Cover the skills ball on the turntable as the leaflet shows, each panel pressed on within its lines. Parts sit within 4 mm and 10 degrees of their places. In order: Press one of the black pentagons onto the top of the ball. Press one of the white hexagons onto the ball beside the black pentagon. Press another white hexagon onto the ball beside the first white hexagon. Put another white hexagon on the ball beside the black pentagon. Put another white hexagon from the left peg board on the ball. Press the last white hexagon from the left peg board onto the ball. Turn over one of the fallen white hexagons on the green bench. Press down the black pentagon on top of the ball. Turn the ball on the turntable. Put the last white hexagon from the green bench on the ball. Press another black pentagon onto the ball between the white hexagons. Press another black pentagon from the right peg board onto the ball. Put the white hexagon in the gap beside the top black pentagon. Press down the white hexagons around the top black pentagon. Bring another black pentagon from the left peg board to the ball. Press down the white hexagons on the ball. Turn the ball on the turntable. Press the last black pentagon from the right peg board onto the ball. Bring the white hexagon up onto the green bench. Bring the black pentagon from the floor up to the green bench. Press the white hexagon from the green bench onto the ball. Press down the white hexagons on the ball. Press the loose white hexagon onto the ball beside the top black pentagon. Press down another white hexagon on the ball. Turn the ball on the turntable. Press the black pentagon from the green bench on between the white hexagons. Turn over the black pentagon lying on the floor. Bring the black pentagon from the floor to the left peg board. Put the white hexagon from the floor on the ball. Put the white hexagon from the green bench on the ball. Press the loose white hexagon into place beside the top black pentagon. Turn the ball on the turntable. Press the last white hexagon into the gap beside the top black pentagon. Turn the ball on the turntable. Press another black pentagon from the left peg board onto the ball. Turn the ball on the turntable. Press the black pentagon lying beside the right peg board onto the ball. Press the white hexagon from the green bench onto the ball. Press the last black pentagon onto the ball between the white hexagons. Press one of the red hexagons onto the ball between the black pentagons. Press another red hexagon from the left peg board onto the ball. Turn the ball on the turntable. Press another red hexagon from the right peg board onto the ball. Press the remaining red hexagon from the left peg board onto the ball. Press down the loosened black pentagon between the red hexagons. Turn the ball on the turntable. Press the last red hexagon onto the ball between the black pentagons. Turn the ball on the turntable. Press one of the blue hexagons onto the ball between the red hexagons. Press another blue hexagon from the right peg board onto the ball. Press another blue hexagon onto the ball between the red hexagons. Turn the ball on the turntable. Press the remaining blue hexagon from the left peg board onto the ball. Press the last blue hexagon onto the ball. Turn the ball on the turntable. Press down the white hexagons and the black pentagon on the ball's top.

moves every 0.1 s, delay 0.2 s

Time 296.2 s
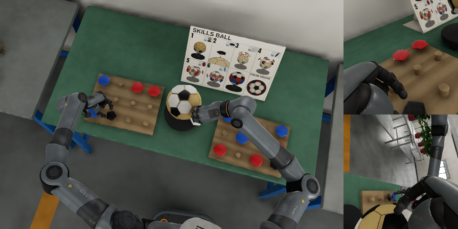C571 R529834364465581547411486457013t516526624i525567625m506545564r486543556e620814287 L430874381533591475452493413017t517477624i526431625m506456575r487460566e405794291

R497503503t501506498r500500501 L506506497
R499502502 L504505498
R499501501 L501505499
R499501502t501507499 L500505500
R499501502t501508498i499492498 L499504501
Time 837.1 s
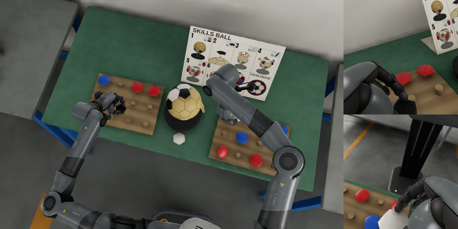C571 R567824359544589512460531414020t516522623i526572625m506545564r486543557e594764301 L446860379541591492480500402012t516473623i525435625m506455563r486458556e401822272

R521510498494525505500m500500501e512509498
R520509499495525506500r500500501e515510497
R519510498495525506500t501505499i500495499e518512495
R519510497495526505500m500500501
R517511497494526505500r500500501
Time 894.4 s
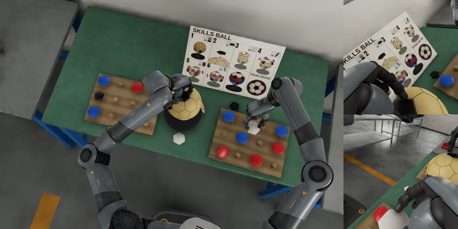C571 R587840352500591458400500501020t516522623i526572625m506545565r487543558e619778291 L517825380516597481435495424012t517474623i525433625m506456575r487460566e433812313

hold
L500500500500500499500
hold
L499499499
hold
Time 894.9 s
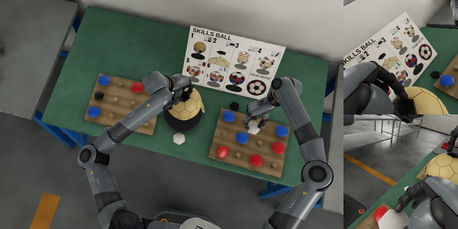C571 R587840352500591458400500501020t516522623i526572625m506545565r487543558e619778291 L517825380516597481435496424012t517474623i525433625m506456575r487460566e432812312

hold
hold
L500501500502500497500
L500501500503500496500t500498500i500502500
L499500499502500497500i500501500
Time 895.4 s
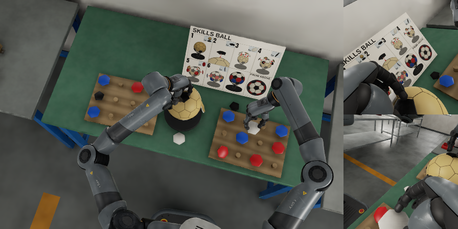C571 R587840352500591458400500501020t516522623i526572625m506545565r487543558e619778291 L516825379517597481435496424012t517474623i525433625m506456575r487460566e432812312

L500500499501500499500t500496499i500503499m500500498r500500498
Lm500500497r500500497
hold
Lm500500497r500500497
Li500502500m500500497
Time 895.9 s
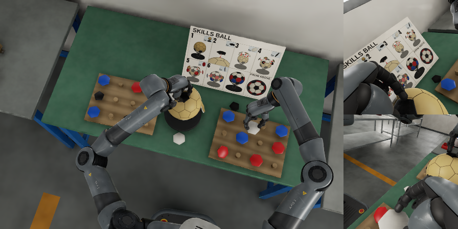C571 R587840352500591458400500501020t516522623i526572625m506545565r487543558e619778291 L516825379521597484435501424011t517473623i525434624m506456573r487460565e430814311

Lr500499498
hold
hold
L501500501499500501500
L502500502498500502500
L502500503497500503500
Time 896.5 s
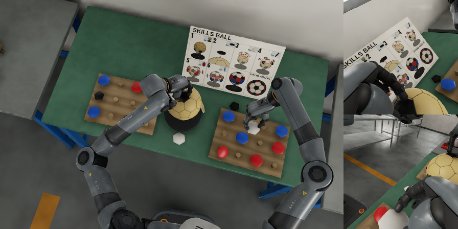C571 R587840352500591458400500501020t516522623i526572625m506545565r487543558e619778291 L517825379520597484435501424011t517473623i525434625m506456569r487459561e430814311

L502500503497500503500
L502499502498500502500
L502500502498500502500
hold
hold
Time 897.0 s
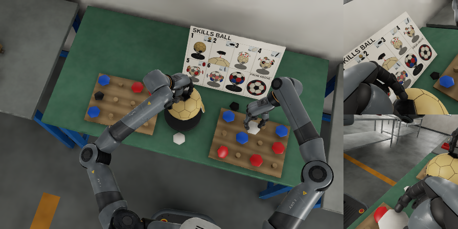C571 R587840352500591458400500501020t516522623i526572625m506545565r487543558e619778291 L518825381516596479435494424011t517473623i525434625m506456569r487459561e433812313

hold
L500499499501500500500
L500500498502500500500
hold
L500502499
